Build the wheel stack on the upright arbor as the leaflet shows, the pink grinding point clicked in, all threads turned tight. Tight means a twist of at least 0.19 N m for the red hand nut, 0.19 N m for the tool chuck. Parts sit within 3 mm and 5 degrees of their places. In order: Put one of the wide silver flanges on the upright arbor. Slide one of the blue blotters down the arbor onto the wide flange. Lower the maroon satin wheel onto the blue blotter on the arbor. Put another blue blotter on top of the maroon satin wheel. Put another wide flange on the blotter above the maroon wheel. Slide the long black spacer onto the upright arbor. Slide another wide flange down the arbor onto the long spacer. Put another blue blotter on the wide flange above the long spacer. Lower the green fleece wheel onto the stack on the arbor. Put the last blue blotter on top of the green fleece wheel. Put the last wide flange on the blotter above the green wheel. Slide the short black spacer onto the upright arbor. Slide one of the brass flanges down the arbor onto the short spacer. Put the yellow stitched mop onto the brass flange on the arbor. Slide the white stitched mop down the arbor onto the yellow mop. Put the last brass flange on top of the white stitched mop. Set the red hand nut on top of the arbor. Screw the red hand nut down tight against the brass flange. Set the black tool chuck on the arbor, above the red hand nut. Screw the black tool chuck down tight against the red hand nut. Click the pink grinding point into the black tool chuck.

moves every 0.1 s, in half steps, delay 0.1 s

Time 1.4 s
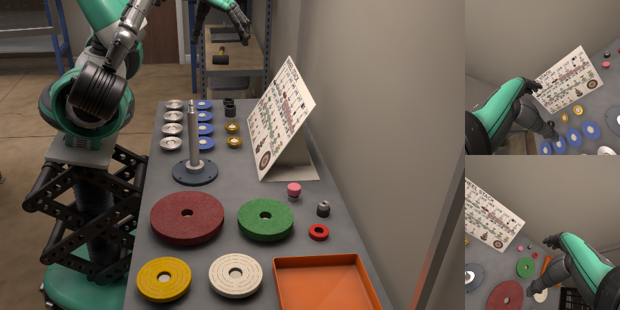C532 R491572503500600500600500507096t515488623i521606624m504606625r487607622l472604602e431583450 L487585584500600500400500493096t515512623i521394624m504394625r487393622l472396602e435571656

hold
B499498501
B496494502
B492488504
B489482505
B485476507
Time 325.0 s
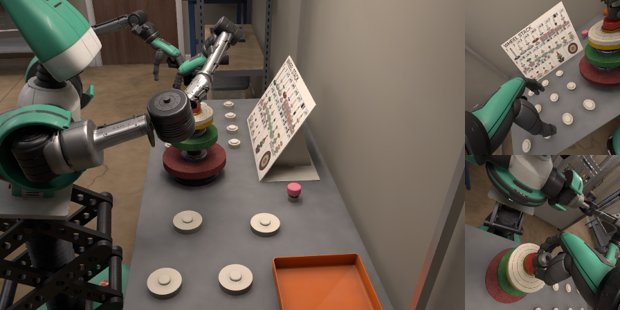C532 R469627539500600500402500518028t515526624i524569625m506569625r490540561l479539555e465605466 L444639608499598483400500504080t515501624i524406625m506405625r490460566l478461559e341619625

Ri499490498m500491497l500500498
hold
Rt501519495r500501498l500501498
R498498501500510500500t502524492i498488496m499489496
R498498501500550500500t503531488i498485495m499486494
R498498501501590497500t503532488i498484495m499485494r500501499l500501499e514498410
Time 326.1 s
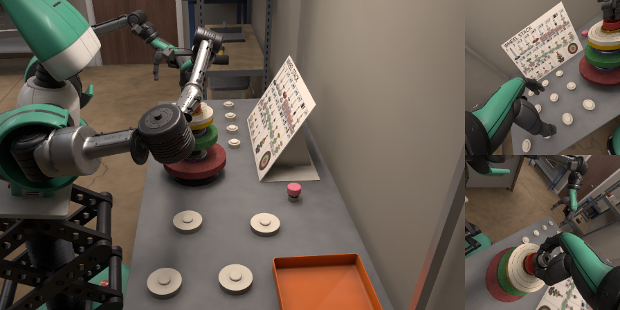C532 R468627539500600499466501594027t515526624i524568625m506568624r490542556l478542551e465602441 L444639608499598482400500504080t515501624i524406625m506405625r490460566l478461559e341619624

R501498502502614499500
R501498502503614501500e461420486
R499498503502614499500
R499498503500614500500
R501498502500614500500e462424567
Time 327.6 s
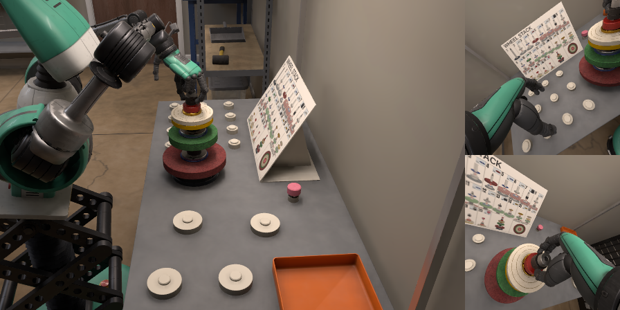C532 R468627539500600500595500467033t513522624i524570625m506571624r490542556l478542551e444567463 L444639608499598483400500504080t515501624i524406625m506405625r490460566l478461559e341619625

R501502497500400500500t501494500i500508500m500507500r500500504l500499503
R498498496502406499500t502504500i500497500m500497500r500499509l501498508
R498500501502442499500t502511501i500489501m500489501
R499500503501478502500t501512500i500488500
R498500505t501503500i500500499m500501500
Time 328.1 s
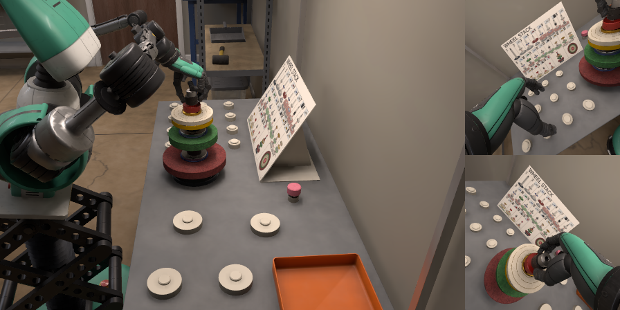C532 R468627539501600500594499535031t515523625i524568626m506569626r491541565l479539559e451572445 L444639607499598483400500504080t515501624i524406625m506405625r490460566l478461559e341619624

Rt502516495i499496497m500497497r499500499l500500499
Rt504529490i498490496m500490495r499500497l500500497
Rt505533487i498486496m499486494
R501498502500504500500m499486494r500500497l501501497e493492504
R503498501500520500500t505533488i498484496m499483494r500500497
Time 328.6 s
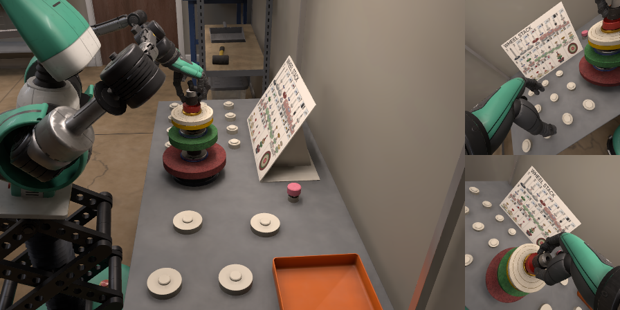C532 R468627540500600500594500535028t514526624i524568624m506570624r490541563l479539556e451573445 L444639608499598483400500504080t515501624i524406625m506405625r490460566l478461559e341619624

R503498501500534500500l501501498
R503498501499542498500t507533487r500501497l500500498
R502498499499542498500
R502498499500542500500t512534487r500501497l500500498
R503498496500544500500e483486538
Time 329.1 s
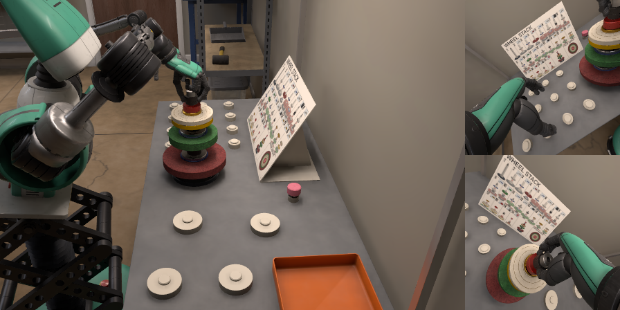C532 R468627540500600500600500506027t507526623i525565625m506570625r490541559l479540553e448569452 L444639608499598482400500504080t515501624i524406625m506405625r490460566l478461559e341619625

R503498496500544500500t516534487m499481493r500501498l500501498
R502498495500544500500
R502498495500544500500t518533487i496489496r500501499l500501499
R502498495498540501500
R501498493498528501500t520531488i496491497m499481492
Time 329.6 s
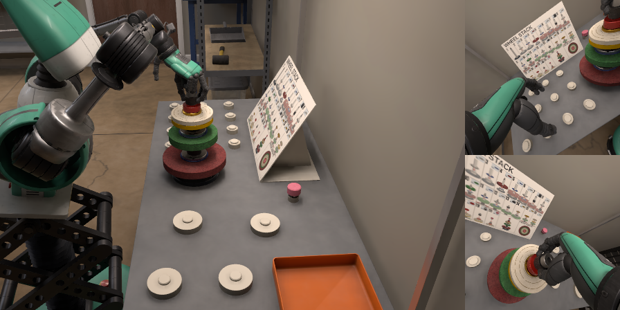C532 R469627541500600501595500468025t509527623i525562624m506571626r490543556l478541551e445568463 L444640608499598482400500504080t515501624i524406625m506405625r490460566l478461559e341619625

Rt517530489i497492498
Rt507529489i498490497m499477491
Rt493518493i498491497m500482494
Rt492509497m500485495
Rt490498501i499500499m501493497r500499502l500499501
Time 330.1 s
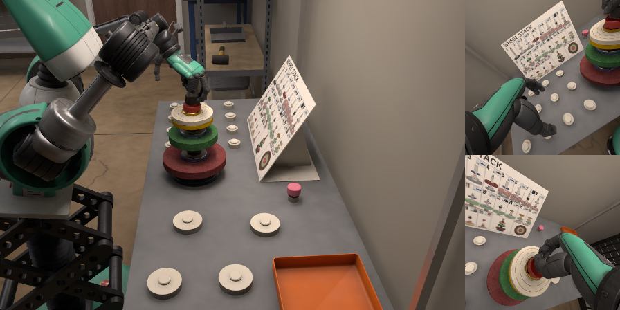C532 R470627541500600500593500463000t528549617i523557623m505566625r490543556l478542551e445568465 L445640608499598482400500504080t515501624i524406625m506405625r490460566l478461559e341619625

Rt489480506i501511502m501503500r500499503l501498505
Rt490470507i501517502m501509500r500498508l500499505
R487498489t489467507i501518502m500510501l501499504
Rt487468504i500510501r500500504l500500502
Rt488484500i500503500m500502500r500500502l500500502
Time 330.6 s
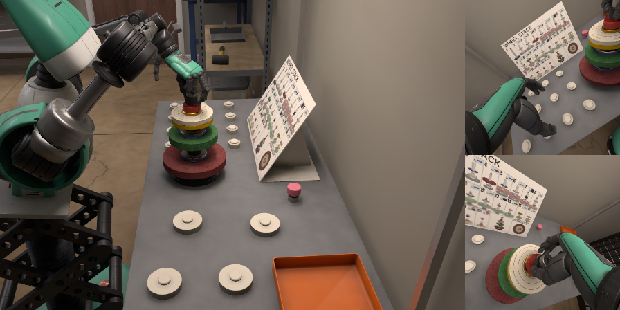C532 R469627540500600500592500462041t520520625i524575625m506576625r490540564l478540556e444568465 L444639608499598483400500504080t515501624i524406625m506405625r490460566l478461559e341619625

Rt495499500r500500502l500500502
R501502502500492500500t499506500
R500500500500468500500t502507500e503498471
R499498498500442500500l501500501
R499498498500430500500
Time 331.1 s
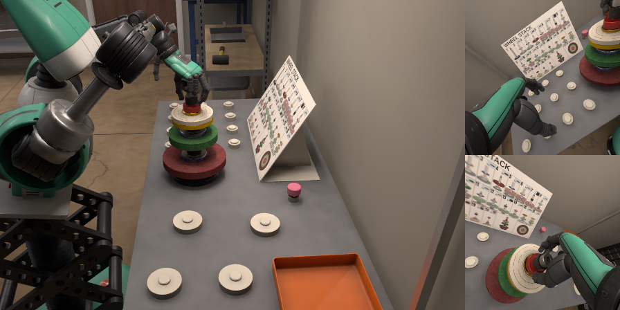C532 R469627540500600500597500476045t514516625i524576625m506576625r490540566l478540559e445567462 L444640608499598482400500504080t515501624i524406625m506405625r490460566l478461559e341619625

R501500497500434500500e520512438
R502500499500460500500
hold
hold
Rt501503500i500497500m500497500
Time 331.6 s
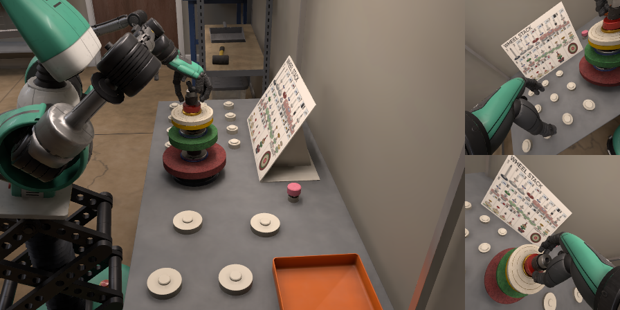C532 R469627540500600499599500514044t514517624i524576625m506576625r490540566l479540559e448569451 L444639608499598483400500504080t515501624i524406625m506405625r490460566l478461559e341619625

R497500499t501509500i500491500m500491500
Rt500512500i500488500m500488500
Rt500501500i500499500m500499500
Rt501511497i499497499m500496498r500500499l500500499
Rt502524492i499491497m499490495r500500497l500500497
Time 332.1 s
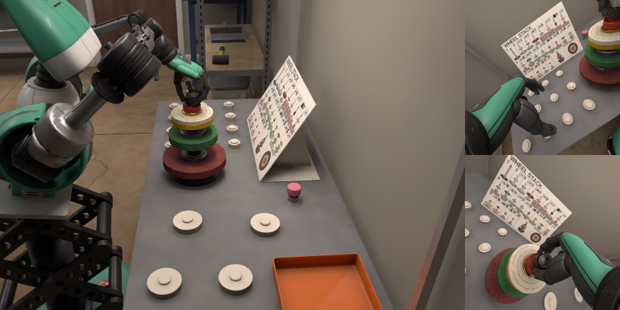C532 R468627540500600500599500513031t515523624i523569625m506570625r490540566l479540559e448569451 L444639608499598483400500504080t515501624i524406625m506405625r490460566l478461559e341619625

Rt503534487i498485495m499484493
Rt503531488r500500497
Rt503532487i498484495m500482493r500500497l501501498
Rt503532488l501501498
Rr500500497l500501498
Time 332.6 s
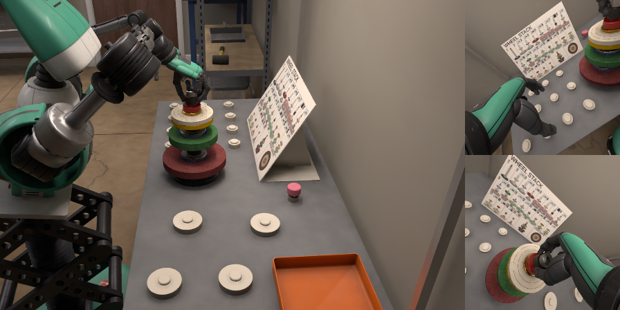C532 R468627540500600500599500513027t515526624i524567625m506569625r490540562l479540555e448569451 L444639608499598483400500504080t515501624i524406625m506405625r490460566l478461559e341619625

Rr500500497l500500498
hold
R500498500502502499500t503533487m499483494r500501497l500500498
R500498500502514499500
R500498500500528500500
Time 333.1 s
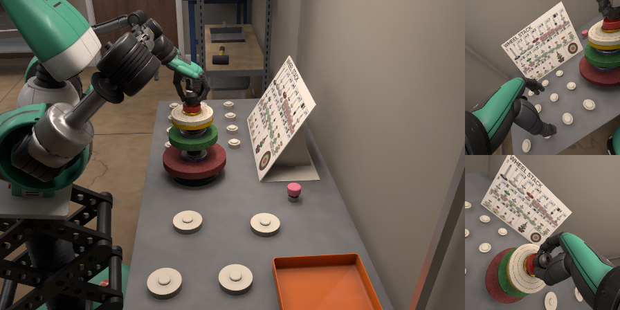C532 R468627540500600500599500512027t515526624i524567625m506569625r490541558l479541552e448569451 L444639608499598483400500504080t515501624i524406625m506405625r490460566l478461559e341619625

R502498499500536500500m499482493r499501499l500501499
R502498499500538500500
R501498497500538500500t508533487i498487496r499501499
R501498497500538500500
R500498496500538500500t513533487i497487496m499481492r500501499e485492532
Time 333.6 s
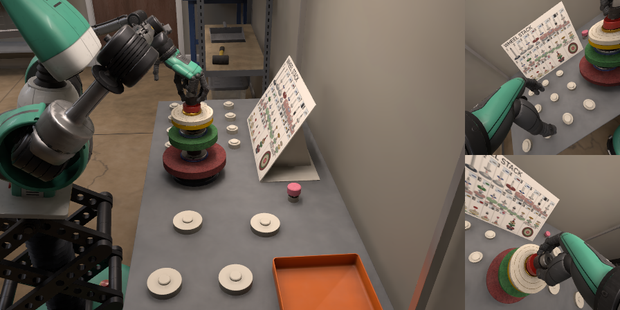C532 R468627540500600500598500481026t508526623i525565624m507570625r490542556l478542551e446568459 L444639608499598482400500504080t515501624i524406625m506405625r490460566l478461559e341619625

R500496496498534501500
R500496496498522501500t517533487m498480492
Rt519533487
Rt521533488
Rt522532487i497489496
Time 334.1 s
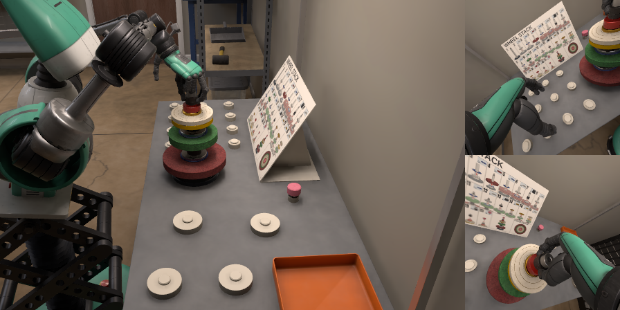C532 R469627541500600500593500464026t505527623i525564624m507570625r490543556l478542551e444567464 L444639608499598482400500504080t515501624i524406625m506405625r490460566l478461559e341619625

Rt515524494i498492498m499486495
Rt505507499i499498499m500496499
R499494494t499500500i500501500m500501500
Rt500499500i500501500
Rt500499499i500501500m500502500
Rt500499499i499501500m500503500
Rt502493500i499506500m500506500r500499502l500499501
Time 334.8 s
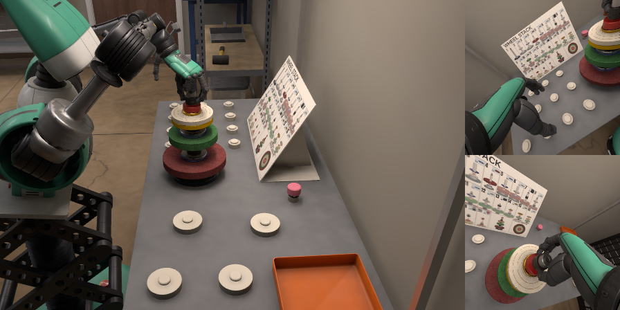C532 R469627540500600500593500463031t505523623i526567625m507572625r490543556l478542551e444567464 L444639608499598483400500504080t515501624i524406625m506405625r490460566l478461559e341619624

Rt506489501i500512500m500509500r500499504l501498503
Rt507492501i499512500m499506500r500497505l501498506
Rt507497501i499506500m499501500r500499506l500500504
Rl500500502
R498486501r500501503l500500502
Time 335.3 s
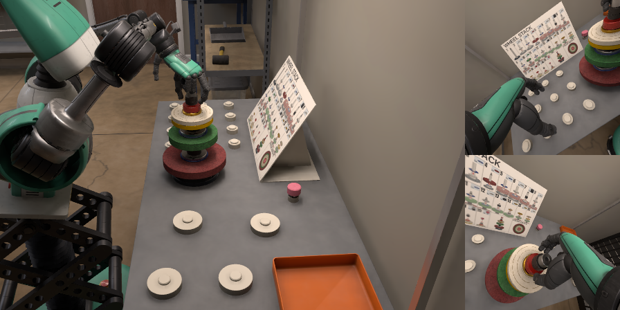C532 R469627540500600500593500462051t512514624i524580625m506580626r490540561l479540556e444567464 L444639608499598483400500504080t515501624i524406625m506405625r490460566l478461559e341619624

R498466501502498499500t501501500i500499500r500500502
R504438498502494499500r500500502
R510416493503492501500t501499500i500500501m500501499r500500502l500500501
R524420485503486501500t501494500i500506500m500506499e492486471
R538446478505480502500m500506500l501500501e502494456
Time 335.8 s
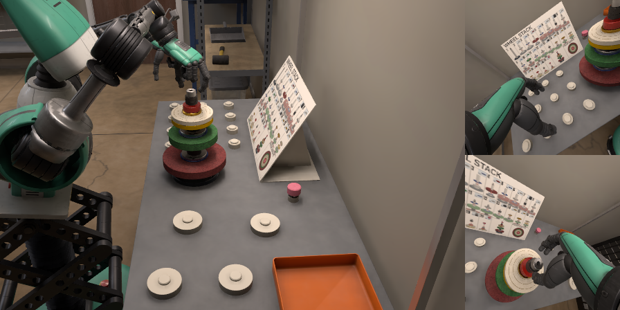C532 R469615540500600501594500466049t514515624i524579625m506579625r490540565l478540558e443565462 L444639608499598482400500504080t515501624i524406625m506405625r490460566l478461559e341619625

R554482470507474501500
R568514465507468501500
R577540461507466501500l500499501
R580556459508466503500
R581564456509468500500e531550425
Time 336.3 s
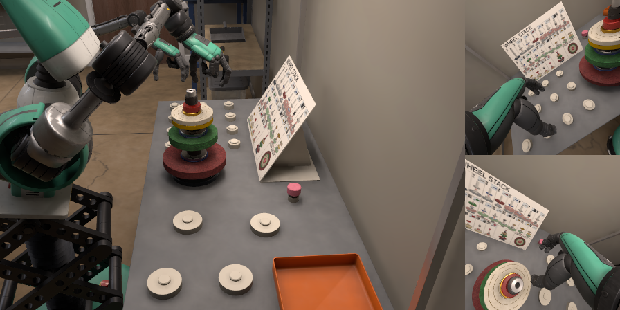C532 R486614531497600507600503493060t515509624i524585625m506585625r490541566l479539560e450572443 L444639608499598482400500504080t515501624i524406625m506405625r490460566l478461559e341619624

R581568456509470500500e528554432
R582568458509470500500e524556438
R582566458507468501500
R582566458507468501500
R582566458510468502500
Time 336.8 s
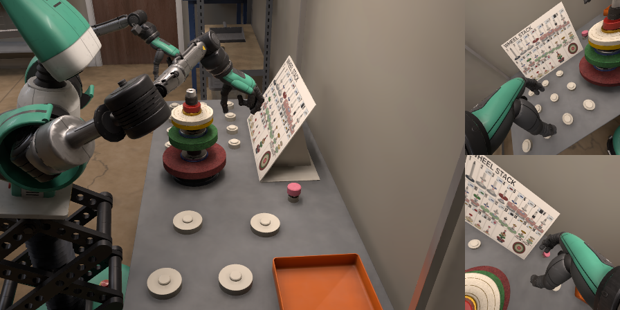C532 R505630522494599511598504519061t515509624i524585625m506585625r490540566l479539560e456584430 L444639608499598482400500504080t515501624i524406625m506405625r490460566l478461559e341619625

R582568458510470502500
R582568458509470500500
R582566458509468500500
R582566458509468500500e515558499
R578564460510468502500
